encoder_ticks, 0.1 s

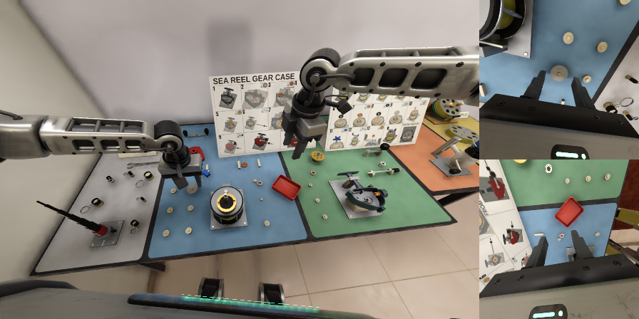R joints 100 33 -104 99 -83 80 -44, 446 -121 974, 0 0 -100, -95 -32 0, 47. L joints 79 49 -104 111 -105 72 77, 384 191 844, 0 0 -100, -18 98 0, 52. Torso joints 437. Base. Head 4 50. Camera 117 6 1305, 64 5 -77, 7 -100 0
3181,2429,866,3179,1103,2960,1544,47,2951,2601,859,3316,850,2867,2922,52,437,0,0,2048,2094,2618

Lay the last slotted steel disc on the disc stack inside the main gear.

3184,2452,866,3129,1108,2976,1557,47,2951,2601,859,3316,850,2867,2921,52,437,0,0,2048,2094,2618
